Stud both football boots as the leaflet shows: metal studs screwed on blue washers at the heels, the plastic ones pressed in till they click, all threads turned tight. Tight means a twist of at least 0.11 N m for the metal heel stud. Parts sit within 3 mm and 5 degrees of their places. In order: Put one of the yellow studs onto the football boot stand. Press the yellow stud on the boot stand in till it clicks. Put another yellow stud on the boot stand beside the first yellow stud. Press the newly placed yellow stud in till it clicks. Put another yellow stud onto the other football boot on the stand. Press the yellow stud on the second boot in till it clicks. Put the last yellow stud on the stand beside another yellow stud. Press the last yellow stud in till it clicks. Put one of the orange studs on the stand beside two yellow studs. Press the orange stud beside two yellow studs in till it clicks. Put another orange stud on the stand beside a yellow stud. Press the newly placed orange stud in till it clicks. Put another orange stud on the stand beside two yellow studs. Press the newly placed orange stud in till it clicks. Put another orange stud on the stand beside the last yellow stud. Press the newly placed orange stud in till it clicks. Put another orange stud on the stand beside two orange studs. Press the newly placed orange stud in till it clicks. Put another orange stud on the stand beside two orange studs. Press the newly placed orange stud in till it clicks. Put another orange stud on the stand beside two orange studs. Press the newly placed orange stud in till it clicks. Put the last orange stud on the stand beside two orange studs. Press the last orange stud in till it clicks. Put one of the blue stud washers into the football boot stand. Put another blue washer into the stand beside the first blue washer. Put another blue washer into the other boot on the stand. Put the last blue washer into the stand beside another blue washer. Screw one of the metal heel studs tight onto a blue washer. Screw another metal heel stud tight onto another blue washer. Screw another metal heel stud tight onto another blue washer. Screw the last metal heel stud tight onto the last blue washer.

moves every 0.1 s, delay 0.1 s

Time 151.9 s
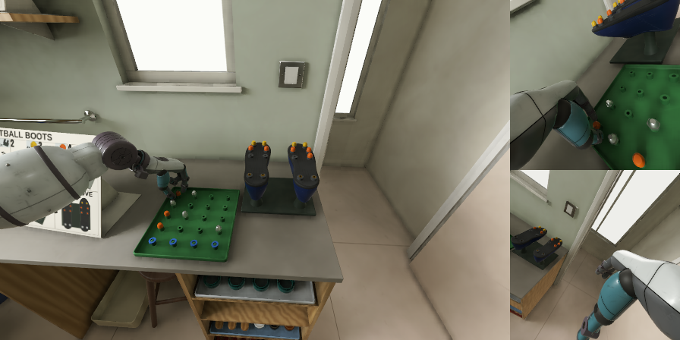C536 R612510303500600501504499600119t521486652i530630654m506630655e671537224 L430619384501600502443502418011t521464653i524420655m509446593e345568272 E503536

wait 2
Lt500496500i500504500
Lt500494500i500506500
Li500506500
Lt500495500i501506500
Lt500500499
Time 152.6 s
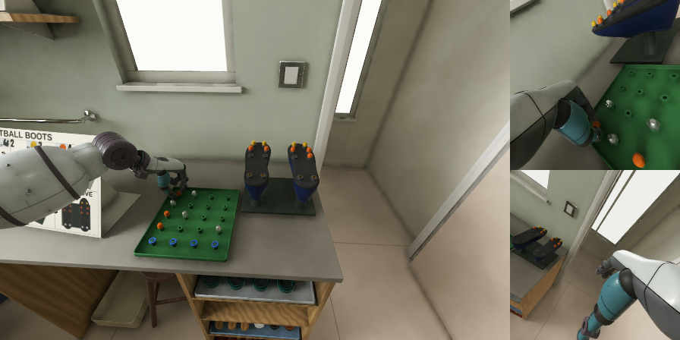C536 R612510303500600501504499600119t521486652i530630654m506630655e671537224 L430619384501600502443502418004t521459653i524425655m509446593e345568272 E503536

Lt500494498i501507498m500500499
Lt501488496i502512495m500501496
Lt502482495i503516494
Lt502483495m500500496
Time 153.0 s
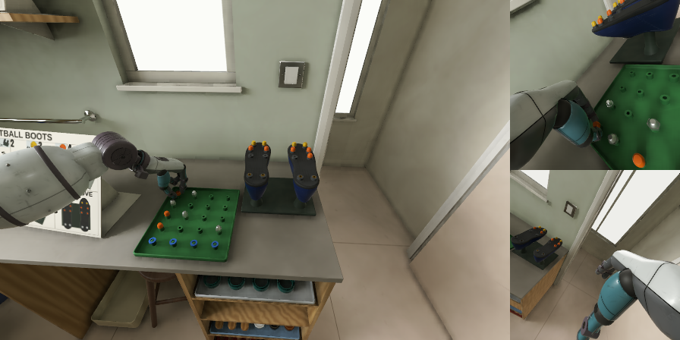C536 R612510303500600501504499600119t521486652i530630654m506630655e671537224 L430619384501600502443502418002t521459653i524428655m509446592e345568272 E503536

Li502515495m500500496
Lm500500496
Lm500500496
hold
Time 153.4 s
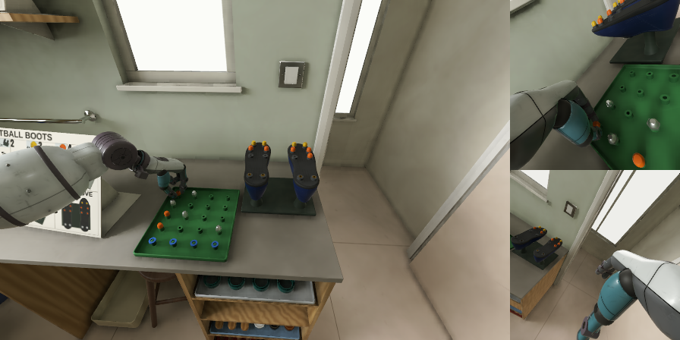C536 R612510303500600501504499600119t521486652i530630654m506630655e671537224 L430619384501600502443502418000t521458653i524427655m509446587e345568272 E503536

Lt503485495m500500496
L500498500
L500495500m500500496
L500489500
